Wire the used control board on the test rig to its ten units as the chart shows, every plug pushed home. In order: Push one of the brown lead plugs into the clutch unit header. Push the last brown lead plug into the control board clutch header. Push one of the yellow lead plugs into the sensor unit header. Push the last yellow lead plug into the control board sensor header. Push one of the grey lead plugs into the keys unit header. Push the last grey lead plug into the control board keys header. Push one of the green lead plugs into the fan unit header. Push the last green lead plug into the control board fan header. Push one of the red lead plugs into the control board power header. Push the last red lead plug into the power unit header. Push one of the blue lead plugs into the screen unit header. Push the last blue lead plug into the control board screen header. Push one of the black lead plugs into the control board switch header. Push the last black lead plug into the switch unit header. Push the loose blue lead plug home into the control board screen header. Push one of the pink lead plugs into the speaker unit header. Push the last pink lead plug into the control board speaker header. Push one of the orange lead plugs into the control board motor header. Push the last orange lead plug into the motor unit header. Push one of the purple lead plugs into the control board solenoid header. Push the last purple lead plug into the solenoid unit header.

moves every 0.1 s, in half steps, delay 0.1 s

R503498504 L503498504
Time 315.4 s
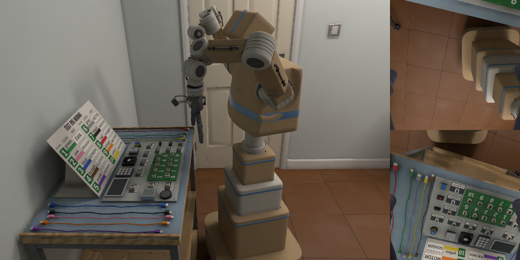C527 R499613586500600500520500402126t500426646i500574647e518546640 L496631505500600500480500598126t500575646i500426647e548555486

R503494504 L503494504
R503484504e495494493 L501484503e492496494
R503472504e487482491 L502470501e487488489
R501460503e487470491 L501458503e486476489
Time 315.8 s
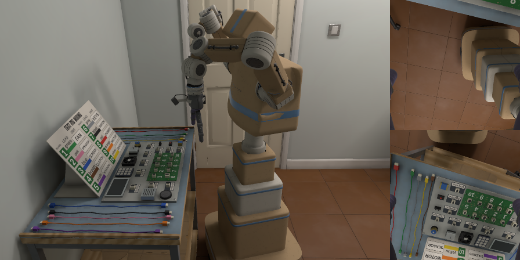C527 R499611586500600500520500402126t500426646i500574647e518545640 L496629505500600500480500598126t500575646i500426647e548554485

R501452503e495464488 L503448504e487470494
R503440504e504460487 L503438504e490464497
R505444503e503460488 L503444504e491462500
R505454503e499462493 L503454504e493462501
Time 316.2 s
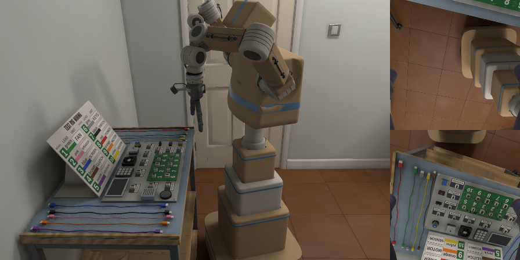C527 R499600586500600500520500402126t500426646i500574647e517537638 L496618505500600500480500598126t500575646i500426647e546548483

R503458504e500460496 L501456503e495460502
R500458504e502460496 L501456503e496458503
R500456504e502458496 L503454504e496458503
R503456504e499460497 L503456504e497460501
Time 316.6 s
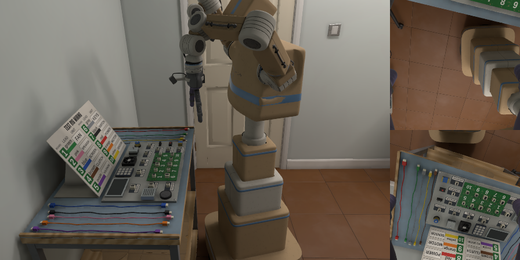C527 R499591586500600500520500402126t500426646i500574647e517529638 L496610504500600500480500598126t500575646i500426647e546539483

R504454502e500458496 L503454504e497458501
R503454504e499458497 L503454504e497456501
R503454504e499456497 L503452504e496456503
R503454504e502458496 L503452504e496456503
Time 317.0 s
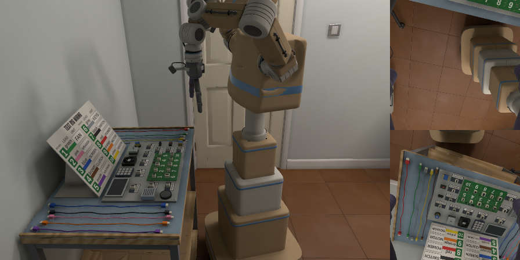C527 R499582586500600500520500402126t500426646i500574647e518519638 L496600504500600500480500598126t500575646i500426647e546530483

R503456504e499458497 L503454504e497458501
R503468504e488464501 L503466504e495464497
R503480504e488476501 L501480503e495476497
hold
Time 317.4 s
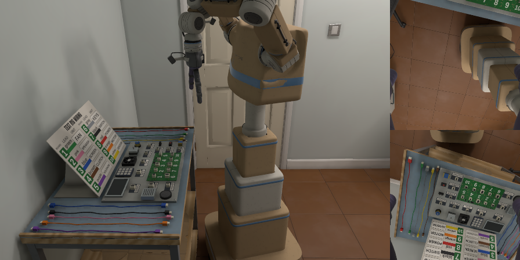C527 R499575586500600500520500402126t500426646i500574647e517511638 L496593505500600500480500598126t500575646i500426647e546521483

hold
hold
hold
hold
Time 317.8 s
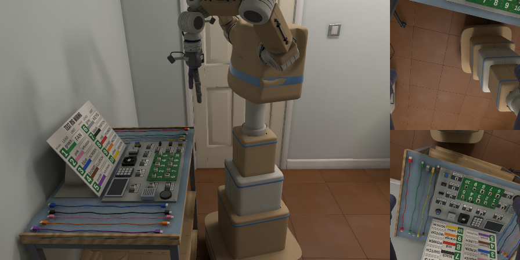C527 R499574586500600500520500402126t500426646i500574647e516509638 L496593504500600500480500598126t500575646i500426647e545520483

B500500503
L503496504 B499502512
B497504526
B494507540
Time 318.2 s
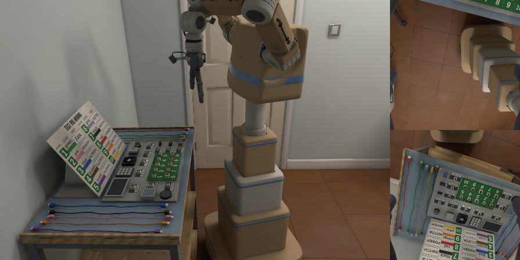C527 R499574584500600500522500402126t500426646i500574647e516509637 L498593503500600500478500598126t500575646i500426647e547520482

B493509553
B492510563
B491511571
B490512576
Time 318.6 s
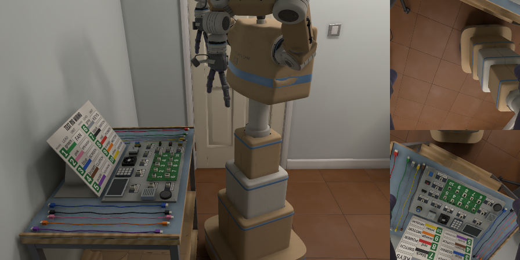C527 R507574570500600500537500407126t500426646i500574647e514509626 L519593489500600500463500593126t500575646i500426647e568520478

B489512578
B489511575
B491511570
B492510562
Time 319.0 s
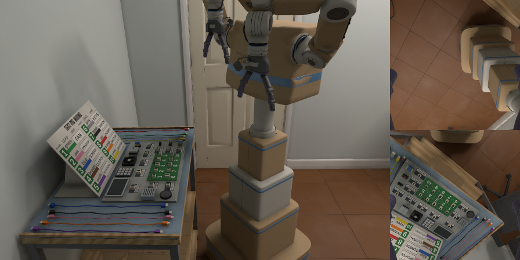C527 R520574553500600500557500418126t500426646i500574647e514509610 L549593477500600500443500582126t500575646i500426647e599520477

B493508550
B495506539
B497504523
B499502511
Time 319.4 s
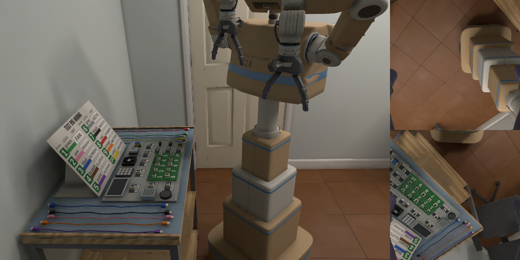C527 R529574544500600500567500426126t500426646i500574647e516509599 L568592473500600500433500574126t500575646i500426647e620520480

B501499511
B504497522
B507495536
B509493549
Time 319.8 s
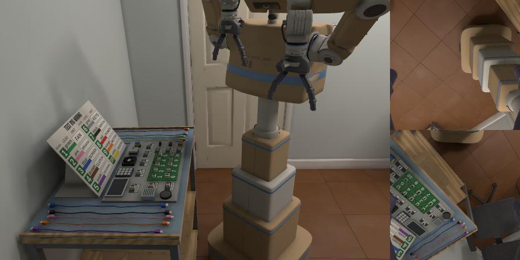C527 R530574541500600500571500430126t500426646i500574647e515509595 L573592472500600500429500570126t500575646i500426647e625520481

B510492560
B512492568
B513491574
B513491576
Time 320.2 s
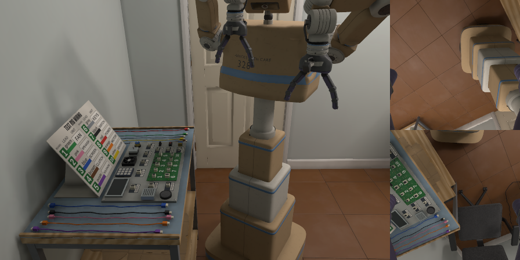C527 R535574532500600500583500444126t500426646i500574647e511509583 L589592471500600500417500556126t500575646i500426647e638520489

B513491576
B512492572
B511492565
B509493555
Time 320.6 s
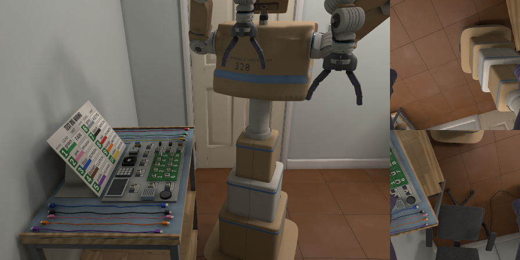C527 R542574521500600500593500463126t500426646i500574647e508509566 L608593474500600500407500538126t500575646i500426647e652520502

B507495542
B505497528
B503498514
hold
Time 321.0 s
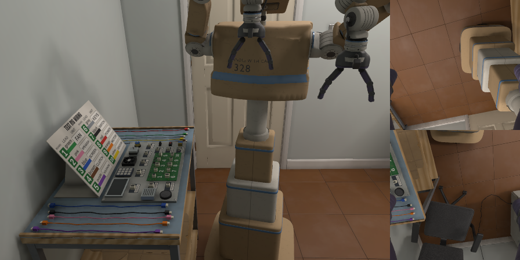C527 R547574517500600500596500473126t500426646i500574647e507509556 L617592477500600500404500527126t500575646i500426647e659520511

hold
hold
hold
hold
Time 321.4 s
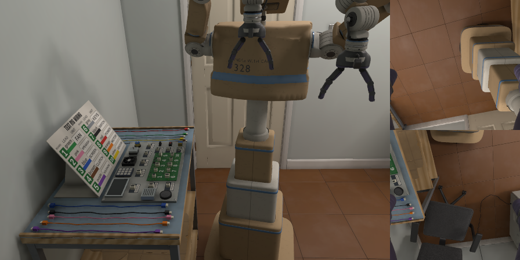C527 R547574517500600500596500473126t500426646i500574647e507509556 L617592477500600500404500527126t500575646i500426647e659520511

R492502507t500509500i500491500
R487506509t500512500i500488500
Rt500511500i500489500
R493500505t500508499i500490499
Rt500506500i500489500
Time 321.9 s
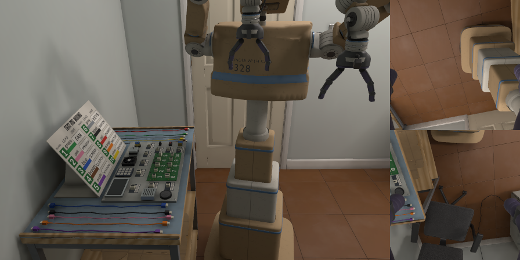C527 R545575517500600500596500473109t500437646i500562647e505510555 L617592477500600500404500527126t500575646i500426647e659520511

Rt500506500i500489500
Rt500506500i500488500
Rt500507500i500489500
R497498505t500507500i500489500
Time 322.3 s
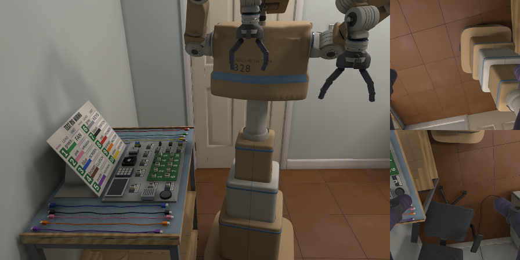C527 R545575517500600500596500473089t500444646i500550647e505510555 L617593477500600500404500527126t500575646i500426647e659520511

R496498509t500508500i500488500
Rt500508500i500488500
R497498505t500508500i500488500
Rt500508500i500488500
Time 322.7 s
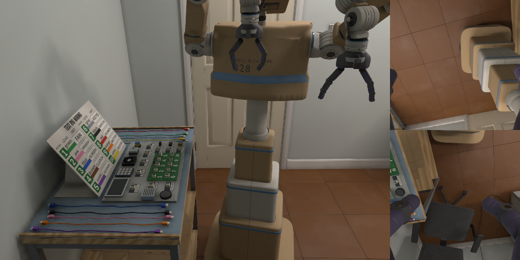C527 R545575518500600500596500473066t500454646i500536647e504509555 L617592477500600500404500527126t500575646i500426647e659520511

Rt500509500i500488500
Rt500512500i500494500
Rt500512500i500494500
Rt500512500
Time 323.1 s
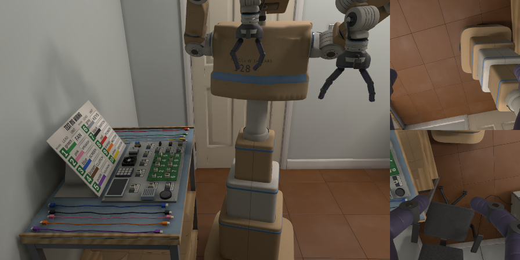C527 R545575518500600500596500473042t500465646i500524647e504509555 L617592477500600500404500527126t500575646i500426647e659520511

Rt500503499i500495498
Rt500510497i500482494
Rt500505500i500499500
Rt500511497i500487495
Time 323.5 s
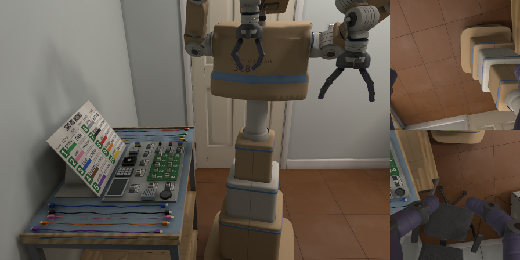C527 R545575518500600500596500473025t500475645i500517645e504509555 L617592477500600500404500527126t500575646i500426647e659520511

R496500503501496498500t500500502i500508503
R494504499501490494500i500507502
R491508496503484488500t500496502
R488510492503478484500
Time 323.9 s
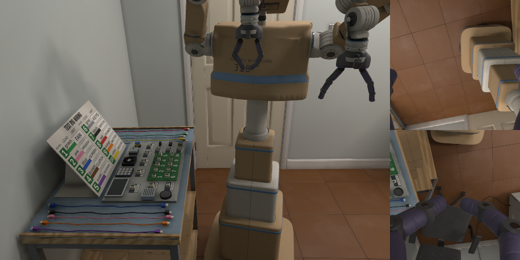C527 R544576518501600501597499476018t500481646i500515645e502510554 L617592477500600500404500527126t500575646i500426647e659520511

R486514489503472479500
R483520485503466475500e438538463
R478526481502462470500e427554458
R474532476499462466500e417564460
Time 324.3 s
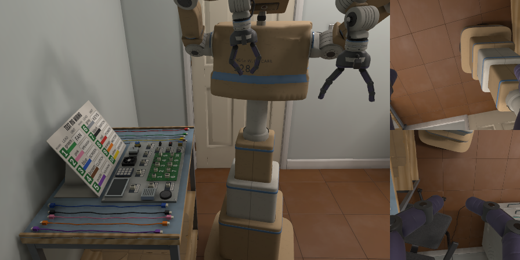C527 R542579515515599505599485495024t500479646i500520646e491515549 L617592477500600500404500527126t500575646i500426647e659520511

R468540473493460463500e405578467
R460548474488462461500e400590473
R451558472483464458500e396604485
R442566472477468460500e398614499
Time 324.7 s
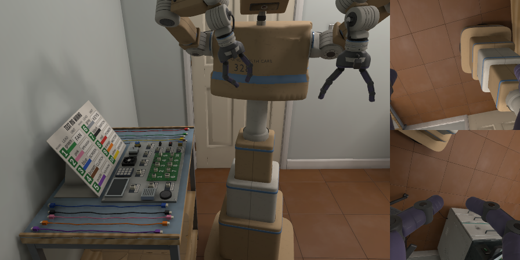C527 R537588508538592509589461524024t500479646i500520646e472530542 L617593477500600500404500527126t500575646i500426647e659520511

R432580476472474462500e396624518
R422590482469480467500e402624537
R410600492466486474500e410626556
R398612504461490483500e416620577
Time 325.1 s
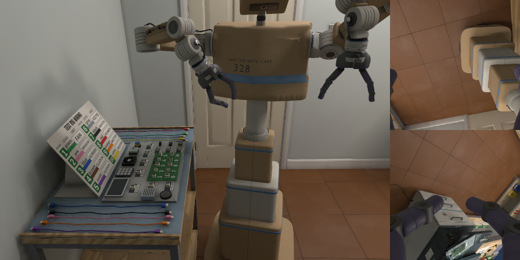C527 R524604502560580503569446548024t500479646i500520646e451555545 L617592477500600500404500527126t500575646i500426647e659520512

R387620518461494494500e427606600
R380622537462496504500e438586612
R370626557465496516500e449570622
R369616576471494528500e463544622
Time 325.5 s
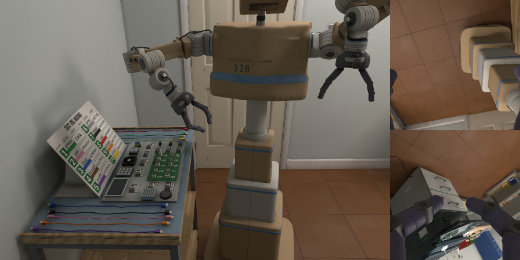C527 R501629505565574486562458566024t500479646i500520646e434577566 L617592477500600500404500527126t500575646i500426647e659520512

R367610595475490537500e472522622
R365600612481484544500e480502619
R370580621488480548500e488480607
R373562627495474551500e494462595
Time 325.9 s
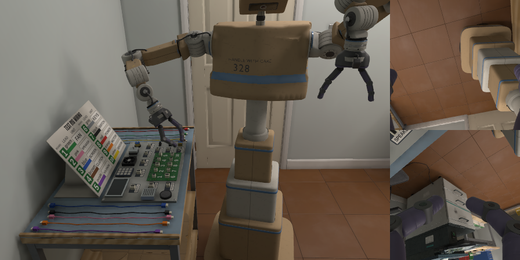C527 R472652523548584475564486576024t500479646i500520646e428583592 L617592477500600500404500527126t500575646i500426647e659520511

R381542629501470552500e499450580
R393524624508466548500
R404508615511464546500
R418496600514464540500e507442532 Le496498498
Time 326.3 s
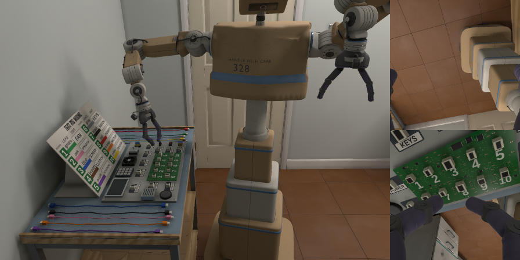C527 R445663550520596482547506588024t500479646i500520646e427572611 L617592477500600500404500527126t500575646i500426647e659520511

R425486590516462537500e506440523
R438480577515464532500e507448508
R450480560514470527500e507458508
R462480546513476520500e505468503
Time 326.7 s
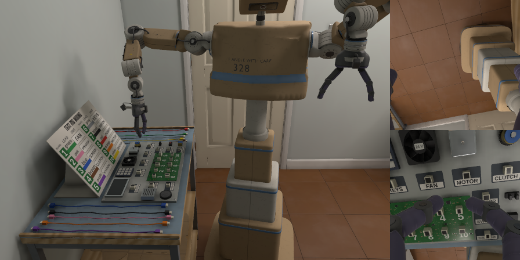C527 R429661568498600494521506598024t500479646i500520646e429559616 L617592477500600500404500527126t500575646i500426647e659520511

R473482533511482514500e504478497
R485486522508488511500e501486494
R495494511
hold
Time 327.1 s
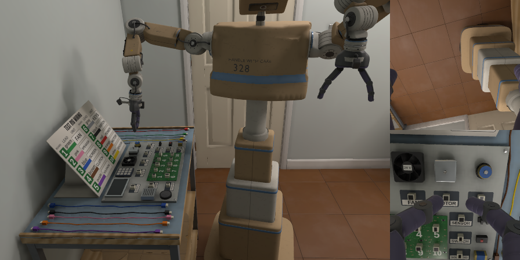C527 R422658576487599501506500600024t500479646i500520646e430553616 L617592477500600500404500527126t500575646i500426647e659520511

R503498504500500500500
R504496502
hold
R499498511t500503499i500497499
R491500527t500508498i500490497
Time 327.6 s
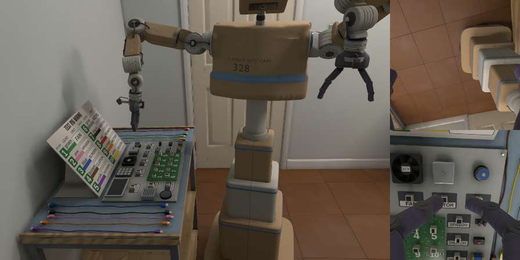C527 R421658576486599501506500600024t500479646i500520646e430553616 L617592477500600500404500527126t500575646i500426647e659520511

R483502548500498504500t500503499i500496499
R476504562499494511500t500499501i500502501
R473508574500490518500
R467510586499488524500
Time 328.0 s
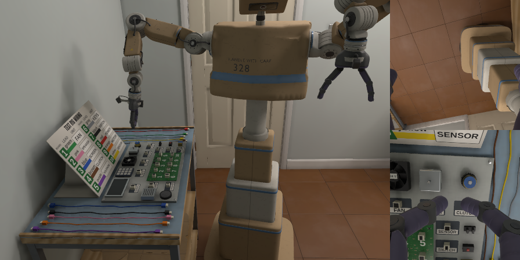C527 R418660584483599501504500600015t500483645i500515645e432547618 L617592477500600500404500527126t500575646i500426647e659520511

R462512600498484530500t500499500
R461514608498482537500
R454518609495480542500
R440526600494480544500
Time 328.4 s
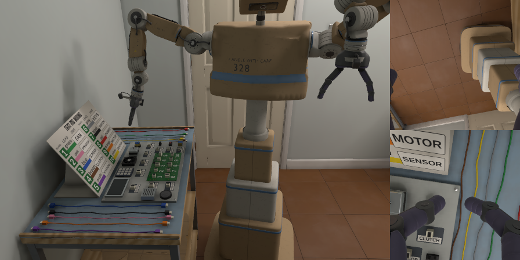C527 R409663603464593497493500600021t500481646i500519646e435543622 L617592477500600500404500527126t500575646i500426647e659520511

R425536577494480544500
R415548541493480541500
R416554508493480537500
R425552490492484530500
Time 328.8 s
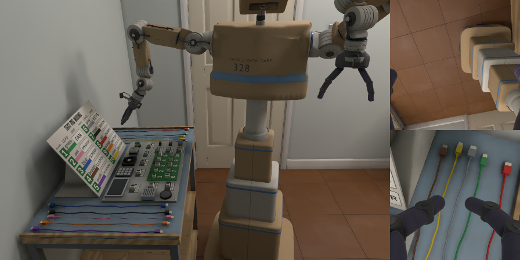C527 R393670619440579487479500598021t500481646i500519646e431559623 L617592478500600500404500527126t500575646i500426647e659520511

R438548481492488525500
R450542480493492519500
R462536482497496512500
R470528483
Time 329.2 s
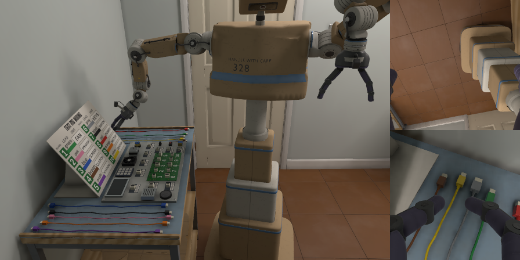C527 R378681616428566477469500595021t500481646i500519646e430582619 L617592477500600500404500527126t500575646i500426647e659520511

R482518487499500502500
R494508495
hold
hold
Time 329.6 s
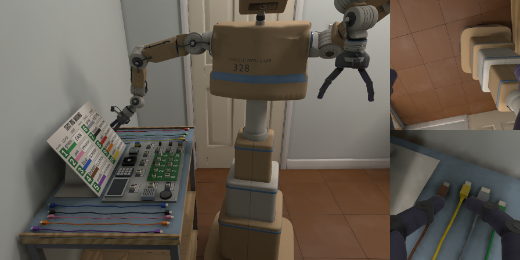C527 R374684613427565476469500595021t500481646i500519646e431585618 L617592477500600500404500527126t500575646i500426647e659520511

R502496501
R496502494499504502500t500503499i500496499
R486512480499508502500t500510497i500486495
R477520469500512500500t500504499i500493498
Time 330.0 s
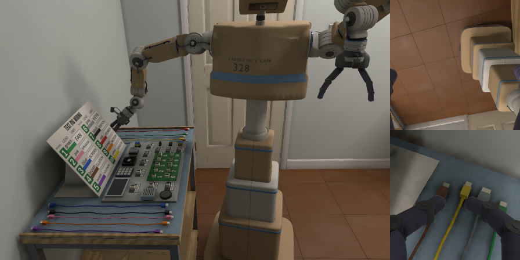C527 R373685612427564477471500596018t500482645i500517646e431585617 L617592477500600500404500527126t500575646i500426647e659520511

R475520465502512501500t500510496i500485494
R484520474502508501500t500495502i500507503
R495518488
R501516498
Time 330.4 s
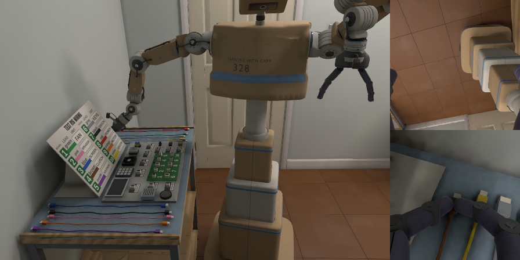C527 R368690606425564482477500597004t500487644i500508643e431589614 L617592477500600500404500527126t500575646i500426647e659520511

R504516502i500509504
R504518502i500511504
Ri500513505
Ri500515506
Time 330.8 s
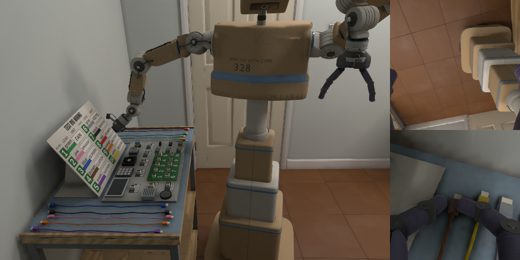C527 R368691606424563483477499597009t500483646i500509642e431591613 L618593477500600500404500527126t500575646i500426647e659520511

Ri500517507
Ri500518508
R505508504i500520508
R504490506i500521508
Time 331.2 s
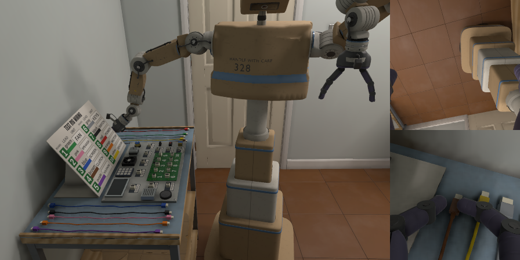C527 R368691606424563483477499597011t500483646i500511643e431591613 L618593477500600500404500527126t500575646i500426647e659520511

R505474513i500513504
R521460526i500496499
R533466532i500490497
R534476530i500490497
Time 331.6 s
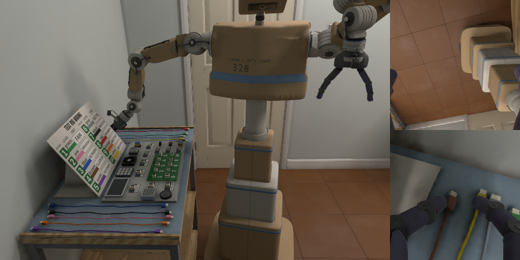C527 R371686610425564483477499597027t500483646i500526649e430585616 L616592477500600500404500527126t500575646i500426647e659520511

R523488520i500494498
R511494510i500497499
hold
hold
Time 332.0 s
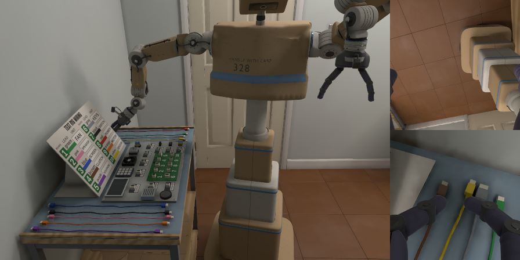C527 R374684613425564483477499597019t500482646i500518647e430583617 L617592477500600500404500527126t500575646i500426647e659520511

hold
hold
hold
R504496500
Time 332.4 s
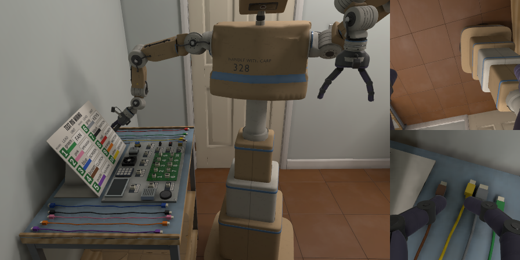C527 R375684613425564483477500597018t500482646i500518647e430583617 L617592477500600500404500527126t500575646i500426647e659520511

R507494499
R505494498
hold
hold
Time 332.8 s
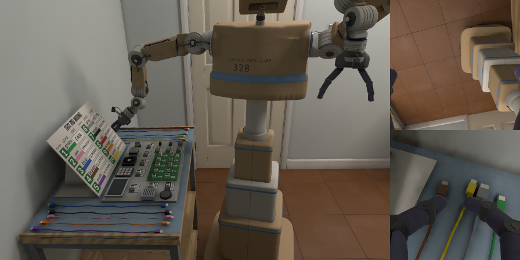C527 R375684613425564483477500597018t500482646i500518647e430583617 L617592477500600500404500527126t500575646i500426647e659520511

R489508490500498500500
R476518477498496499500
R470524470
R475522474500498500500
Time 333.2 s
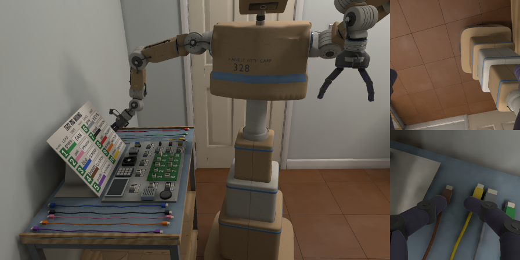C527 R371687609426564481475500597018t500482646i500518647e430585616 L617592477500600500404500527126t500575646i500426647e659520511

R487520485
R498516495
R502512501
R502510501
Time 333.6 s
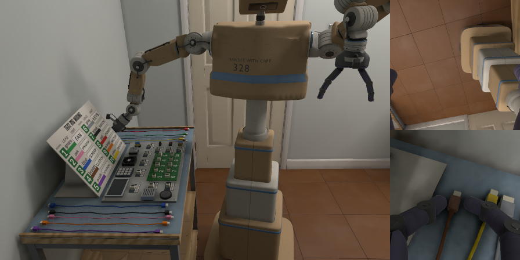C527 R369692607426564481475500597018t500482646i500518647e431590614 L617592477500600500404500527126t500575646i500426647e659520511

hold
R504500502
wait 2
Rt500505500i500495500
hold
Ri500494500
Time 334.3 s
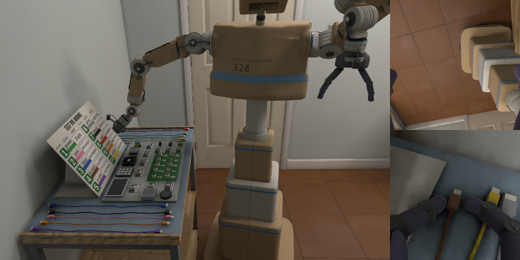C527 R368693607426564481475500597018t500483646i500517647e432592614 L617592477500600500404500527126t500575646i500426647e659520511

Rt500506499i500493499
Rt500505500i500493499
Rt500501500i500496499
Rt500511494i500479490
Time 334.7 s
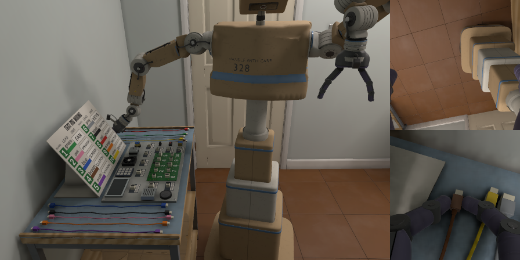C527 R368693607426564481475500597010t500488646i500515648e432592614 L617592477500600500404500527126t500575646i500426647e659520511

Rt500522487i500463478
Rt500529481i500455467
hold
Rt500526483
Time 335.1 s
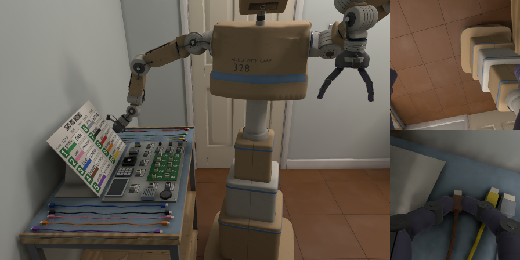C527 R368693607426564481475500597005t500491644i500513647e432592614 L617592477500600500404500527126t500575646i500426647e659520511

Rt500526484
R506488501i500456469
R510472507499502497500
R515456523500510491500t500523487i500458471
